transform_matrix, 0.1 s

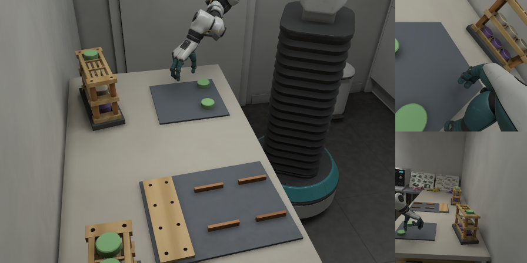R 426 -486 66, 0 -1 -100, 85 -53 1, 71, tips 15 4 125, 24 90 126, 6 90 126, -10 41 65, -22 39 60. Base. Camera 1838 -30 912, -76 -22 -61, -28 96 1
matrix: 0.528 0.849 0.003 0.426 0.849 -0.528 -0.006 -0.486 -0.004 0.006 -1.000 0.066; gripper: 0.071; thumb: 0.015 0.004 0.125; index: 0.024 0.090 0.126; middle: 0.006 0.090 0.126; ring: -0.010 0.041 0.065; little: -0.022 0.039 0.060
base: 0.000 0.000 0.000

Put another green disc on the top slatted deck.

matrix: 0.528 0.849 0.001 0.427 0.849 -0.528 -0.007 -0.488 -0.006 0.004 -1.000 0.064; gripper: 0.072; thumb: 0.015 0.003 0.125; middle: 0.006 0.091 0.125; ring: -0.010 0.041 0.066; little: -0.021 0.039 0.060
base: -0.008 0.019 -0.025
